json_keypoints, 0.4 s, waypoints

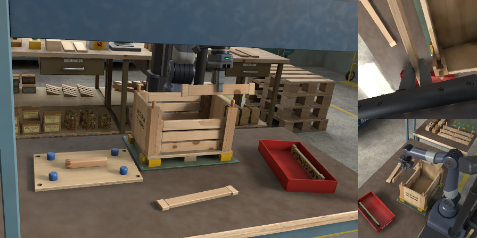R 487 -20 293, 19 2 -98, -98 5 -19, 11. Base. Camera 1649 -642 635, -87 36 -34, 35 93 10
{"arm": {"points": [463.6, -21.7, 410.7, 502.0, -20.4, 296.0, 471.7, -18.9, 290.0]}, "base": [0.0, 0.0, 0.000]}

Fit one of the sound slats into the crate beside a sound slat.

{"arm": {"points": [455.0, -96.3, 397.8, 465.7, -90.1, 278.0, 445.4, -90.2, 277.9]}, "base": [0.0, -0.1, 0.000]}
